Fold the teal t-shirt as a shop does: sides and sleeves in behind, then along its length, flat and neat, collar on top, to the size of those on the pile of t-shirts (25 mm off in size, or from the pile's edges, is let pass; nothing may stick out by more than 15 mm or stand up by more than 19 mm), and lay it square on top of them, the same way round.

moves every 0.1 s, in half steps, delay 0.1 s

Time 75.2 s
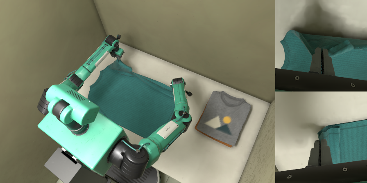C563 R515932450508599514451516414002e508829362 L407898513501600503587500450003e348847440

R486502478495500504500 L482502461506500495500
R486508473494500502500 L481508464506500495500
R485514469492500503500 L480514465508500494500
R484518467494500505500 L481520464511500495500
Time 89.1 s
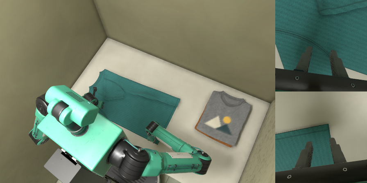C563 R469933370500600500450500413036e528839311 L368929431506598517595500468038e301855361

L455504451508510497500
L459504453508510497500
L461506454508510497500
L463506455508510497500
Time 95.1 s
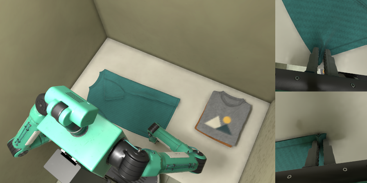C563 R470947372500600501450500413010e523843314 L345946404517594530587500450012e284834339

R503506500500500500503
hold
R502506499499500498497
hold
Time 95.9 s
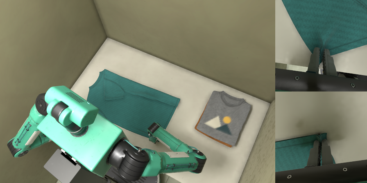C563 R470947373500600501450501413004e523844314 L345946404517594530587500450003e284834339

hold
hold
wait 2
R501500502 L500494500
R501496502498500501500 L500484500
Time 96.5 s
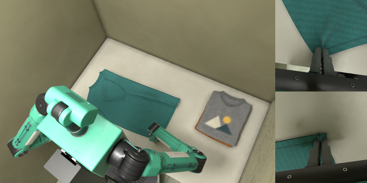C563 R471947373500600500450500413004e523843314 L345946404517594530587500450003e284834339

R501492502 L501476502
R502490499498500501500 L502472503
R502488499498500501500 L501472502
R500486500498502501500 L502472503
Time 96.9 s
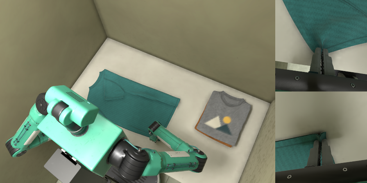C563 R471945373499600499451498413004e524843314 L345941405517594530587500450003e283832339

R500486500498502501500 L504472505
R501488502498500501500 L504470505
R501488502498500501500 L505468506498500501500
R501488502497500500500 L506468508497500502500
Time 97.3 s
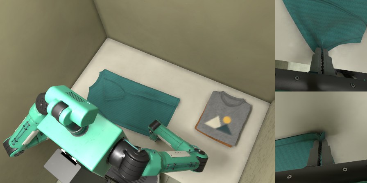C563 R471942374498600497450497413004e525842315 L346934406517594529587500450003e281830339

R501488502497500500500 L507468512497500502500
R501488502497500502500e507490510 L508468514497500502500
R501488502 L509466516497500502500
R502488503498500501500 L507466517496500501500
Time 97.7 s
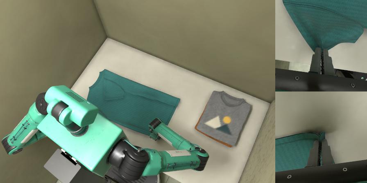C563 R472940375497600495450494414004e526840316 L348927409515595527587500450003e279829342

R504488505497500502500 L507468517496500501500
R504488505497500502500 L509466519497500502500
R504488505497500502500 L510466520497500502500
R503486508497500502500 L513464521497500502500
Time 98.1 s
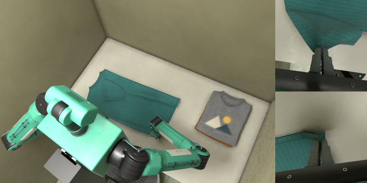C563 R472938376496600493450492414004e527839317 L350920414514596524587500450003e277829347

R506486508496500501500 L515464524497500502500e493506538
R506486508496500501500 L513466525497500502500e495508541
R504488509497500502500 L513468528497500502500e498512538
R504490509495500504500 L514470527497500502500e503516538
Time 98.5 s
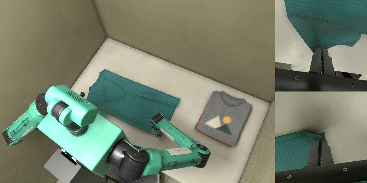C563 R474935378494599490450488414004e528837319 L353912419512597521587500450003e276830354

R504490509495500504500 L516472528494500502500e507518540
R505490511497500502500 L515478531494500502500e509520543
R505492511497500502500 L518482534495500504500
R505494511494500502500 L519484536494500505500
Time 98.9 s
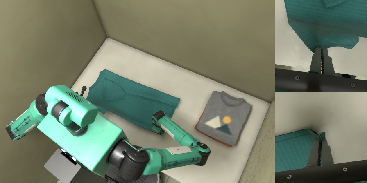C563 R475933381492599487451484414004e528836322 L357907426510598517587500450003e277834363

R505494511492500503500 L522484536494500505500
R508494511494500505500 L521486539494500505500
R509496513494500505500 L522486541492500503500
R507496512495500504500 L522488541492500503500
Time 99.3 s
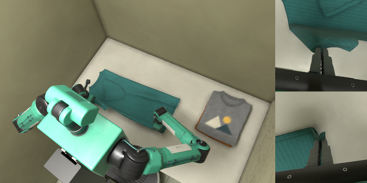C563 R476932384489598482451479415004e528836325 L362904436507599512587500450003e281840375

R508496514495500504500 L522492541494500505500
R509496516492500503500 L521494539494502505500
R510500517491500504500 L520498537492500503500
R511506519492500506500 L520504537494500502500
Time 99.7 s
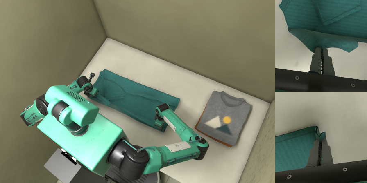C563 R478932388487596476452473417004e527835329 L366903445503600506586500450003e288845387

R512512523490500507500 L520514535495500504500
R516518525488500507500 L516522533494500505500
R514520527489500505500 L518526531494500505500
R513520525491500504500 L518528531494500505500
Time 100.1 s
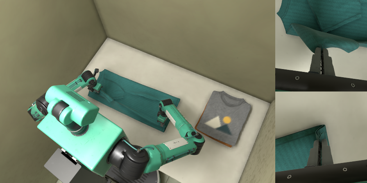C563 R481935393482593468454463419004e523836335 L371907453501600501587500450003e295849396

R513518521491500504500 L516528528494500505500
R513516521492500506500 L514526527494500502500
R511516519494500505500 L513528525494500502500
R510514517492500503500 L513528525494500505500
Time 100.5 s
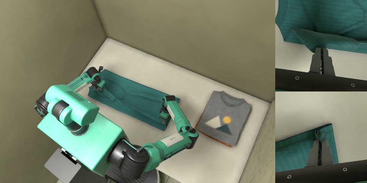C563 R484940399478590462456456422004e516838343 L374914460498600495587500450003e303853402

R508510514492500503500 L515528524494500505500
R506506508494500505500 L515528524495500504500
R504504502 L514528522495500504500
R503502500498500501500 L514526522494500505500
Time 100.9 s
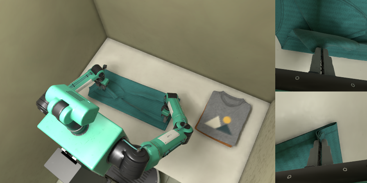C563 R486942401475587457457450425004e509839350 L377921466494599490587500450003e311855408

L514526522494500505500
R500498500 L514526522495500504500
R500500500498500501500 L513524521495500504500
R502500499 L511522519495500504500
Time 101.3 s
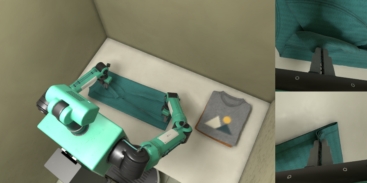C563 R486943402475586456457450425004e508840351 L380927471491598485587500450003e319857414

L513522521495500504500
R500498497 L513520521497500502500
R502498499497500500500 L511518519497500502500
L510518517495500504500
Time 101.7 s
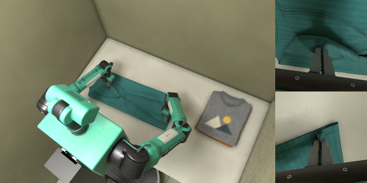C563 R486943402474586456457449425004e507840352 L383933476489598481587500450003e327857419

R500498497498500501500 L510518517
L509518516497500502500
L509516513497500502500
L509512513498500501500
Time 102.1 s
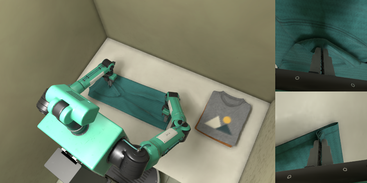C563 R486943402474585455457448426004e506840353 L385937480487597477587500450003e335857423

R499500498498500501500 L507512512498500501500
L505512511
L505506506
hold
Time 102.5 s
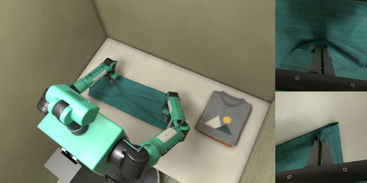C563 R486943402474585454458447427004e505840354 L386940483486596476587500450003e340856426

L500496497
hold
hold
hold
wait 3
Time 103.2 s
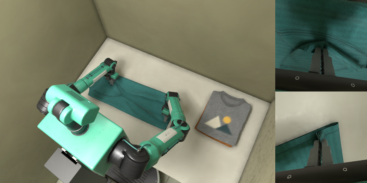C563 R486943402474585454458447426004e505840354 L386940483486596476587500450003e341856426

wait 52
L502498503498500501500
L507498510495500504500
L511498515495500504500
L509498516495500504500
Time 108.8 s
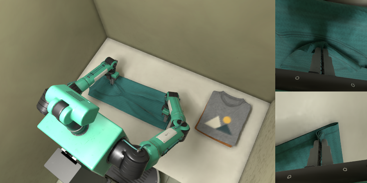C563 R486943402474585454458447426004e505840354 L387941485485595474587500450003e344855428

L507496512495500504500
L505494511497500502500
L504496505498500501500
hold
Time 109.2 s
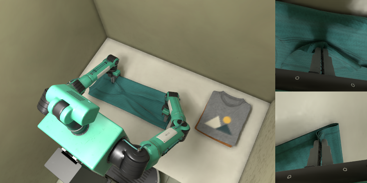C563 R486943402474585454458447426004e505840353 L389940488483594471587500450003e350853432

hold
hold
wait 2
R497494492500500500532 L499498498500500500537
R496492488
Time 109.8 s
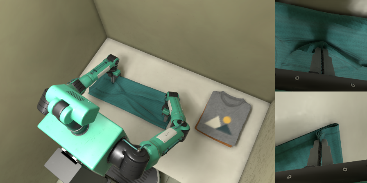C563 R486943402474585454458447426004e505840353 L389940488483594470587500450003e350853433

R496492488 L502494499502500499500
R495492489 L502490499504500499500
R499488496 L503488500506500498500
R504486505 L503486500506500495500
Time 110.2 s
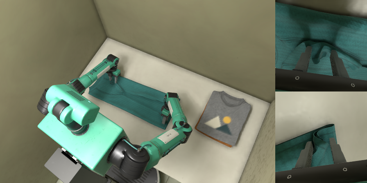C563 R485942400474585454458447427036e508840351 L389939489483595472587500450040e349853432

R507482512 L504484502508500494500
R507482512 L504484502509500496500
R509480513 L503484500508500497500
R511478515 L504484502506500495500
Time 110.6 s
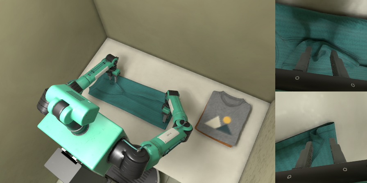C563 R487938403474585454458447427036e509838352 L390937490487597478587500450040e345854430

R511476515 L504484502508500494500
R511478515 L504484502508500494500
R509478513 L504484502508500497500
R509480513 L504486502508500497500
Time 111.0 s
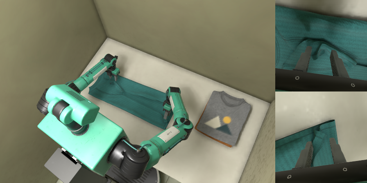C563 R489934407474585454458447427036e510836355 L391933491491598484587500450040e341855429

R508482511 L503488500506500495500
R505486506 L501490502505500496500
R502492503 L502492499
R502496499
